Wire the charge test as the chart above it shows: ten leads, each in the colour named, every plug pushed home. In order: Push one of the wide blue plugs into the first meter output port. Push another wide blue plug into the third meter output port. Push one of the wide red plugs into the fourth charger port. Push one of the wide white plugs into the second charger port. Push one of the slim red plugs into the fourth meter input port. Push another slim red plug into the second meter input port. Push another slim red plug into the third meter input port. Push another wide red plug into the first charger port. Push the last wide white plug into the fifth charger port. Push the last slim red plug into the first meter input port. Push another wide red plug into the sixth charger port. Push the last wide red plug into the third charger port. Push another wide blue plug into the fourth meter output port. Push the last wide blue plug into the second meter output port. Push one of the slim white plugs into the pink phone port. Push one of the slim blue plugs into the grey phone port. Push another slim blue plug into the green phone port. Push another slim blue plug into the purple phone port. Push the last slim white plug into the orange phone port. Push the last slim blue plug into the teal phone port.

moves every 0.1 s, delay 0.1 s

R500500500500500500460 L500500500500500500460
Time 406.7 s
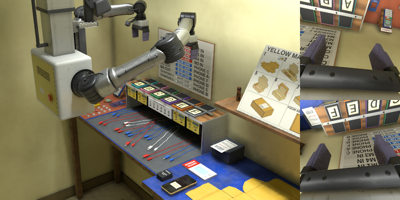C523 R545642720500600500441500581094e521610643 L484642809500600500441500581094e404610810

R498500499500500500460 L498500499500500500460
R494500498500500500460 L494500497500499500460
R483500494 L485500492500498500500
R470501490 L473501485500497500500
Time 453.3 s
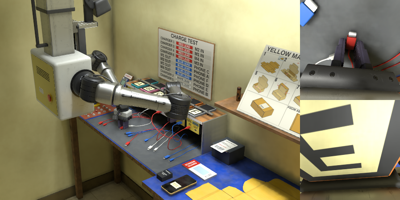C523 R528729713499600500559500420011e530671632 L460758751500600500415500553022e418676812

hold
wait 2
R500500500500500500516 L500500500500500500478
hold
hold
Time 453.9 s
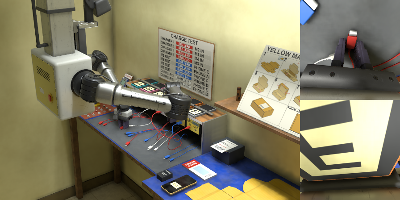C523 R528729713500600501559500420011e530672632 L460758752500600500415500553022e418676812

hold
hold
hold
L500499500
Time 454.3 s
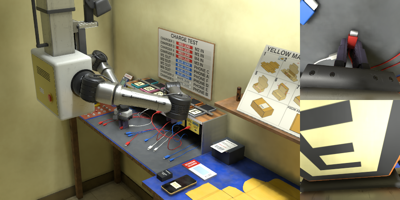C523 R528729713500600501559500420027e530672632 L460758752500600500415500553015e418676812

L500496500
L500490500500499500500
L500477500500496500500
L501463500500490500500
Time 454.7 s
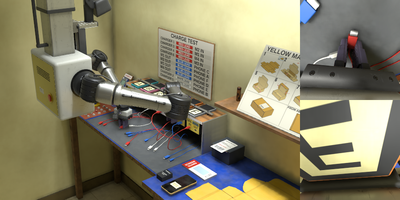C523 R528729713500600501559500420027e530672632 L460756751500600500415500552015e418675813

L502454497500477500500e499475506
L503451495500464500500
L505453493500455500500
R500499500 L506459492500450500500
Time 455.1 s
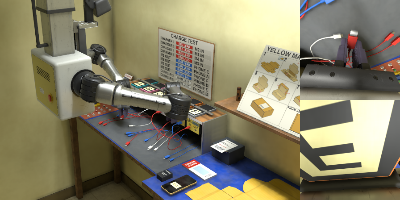C523 R528729713500600501559500420027e530672632 L461737750500600500402500521015e417666815

R500494500 L506473492499449501500e506493496
R499487500 L508486492499448500500e507497496
R497479498 L511495494500448500500
R493474494500497500500 L514499496500448500500
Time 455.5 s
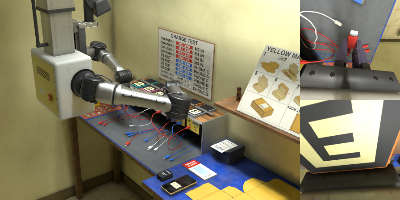C523 R528726713500600501559500420027e530670632 L464724747500600500415500447015e419662814

R484481488500487500500e500488489 L520500500500448500500
R474492482500475500500e499490483 L525501505500449500500
R467499476500462500500 L527501508500449500500
R464500474499451500500 L527503510500449500500
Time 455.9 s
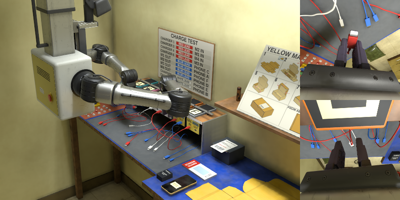C523 R521718708500600501574500433027e530666627 L472724747500600500478500403015e423666811

R463501474499446500500 L523506511500452499500
R465500476500445501500 L518508510500458499500
R472500480500445501500e497496486 L510507506500471500500
R480500486500444500500e498496493 L505505503500485500500
